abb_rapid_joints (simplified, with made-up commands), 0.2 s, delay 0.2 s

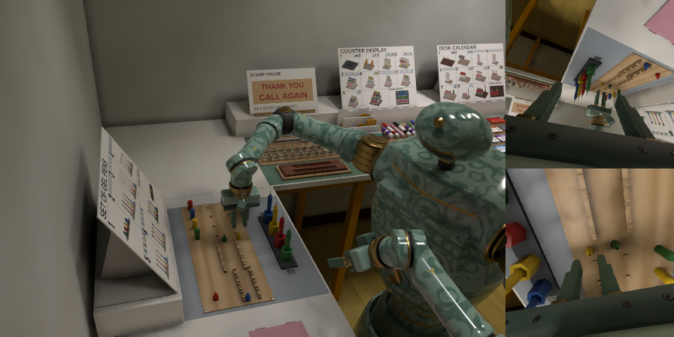R joints 112 71 -104 109 -121 101 -70, 477 -377 63, -1 0 -100, 97 -25 0, 24. L joints 91 38 -65 130 115 -76 21, 385 -7 197, -2 -71 -71, 100 -2 0, 80. Torso joints 218. Base. Camera 990 510 901, -45 -72 -53, -87 50 5
T_ROB_R: MoveAbsJ [111.9,70.9,-103.6,108.8,-120.6,101.2,-69.6], v10, fine, tool0;
T_ROB_R: g_MoveTo 24.2;
T_ROB_L: MoveAbsJ [91.5,37.8,-65.3,130.3,115.2,-75.7,21.2], v10, fine, tool0;
T_ROB_L: g_MoveTo 80.0;
Set_torso [217.9];
Set_base [0.0,0.0,0.0];

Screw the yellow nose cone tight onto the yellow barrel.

T_ROB_R: MoveAbsJ [109.1,71.1,-103.5,109.1,-120.8,97.2,-67.4], v100, fine, tool0;
T_ROB_L: MoveAbsJ [91.4,37.8,-65.3,130.3,115.2,-75.7,21.1], v10, fine, tool0;
Set_base [0.1,-0.1,0.0];
